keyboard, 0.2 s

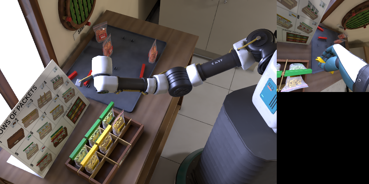R -143 1040 758, 26 96 -11, -51 24 83, 8, tips 17 36 125, 22 61 124, 2 58 121, -10 40 66, -22 39 59. Base. Camera 2044, 0 82 58, 100 0 0

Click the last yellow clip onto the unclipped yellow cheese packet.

> x8 B -28 -36 5.3
